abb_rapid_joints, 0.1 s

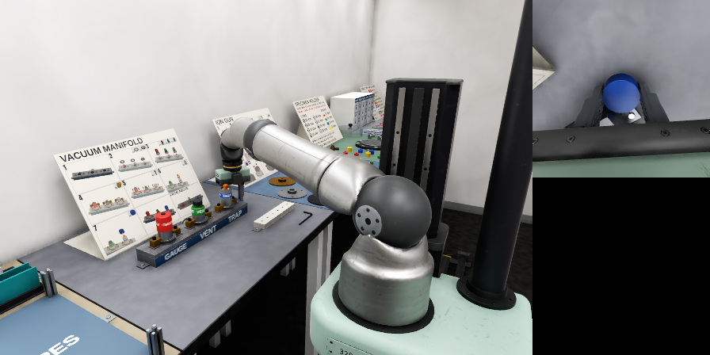R joints 113 79 -38 34 39 74 -14, -356 -613 16, 0 0 -100, -87 49 0, 43. Torso joints 513. Base. Camera 582 109 494, -81 -50 -31, -53 85 -1
MoveAbsJ [112.7,78.5,-37.8,34.3,38.7,74.1,-14.2], vmax, fine, tool0;
g_MoveTo 42.8;
Set_torso [512.7];
Set_base [0.0,0.0,0.0];

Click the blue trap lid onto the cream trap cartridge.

MoveAbsJ [112.6,77.8,-37.8,34.6,38.6,74.5,-14.2], vmax, fine, tool0;
g_MoveTo 32.8;
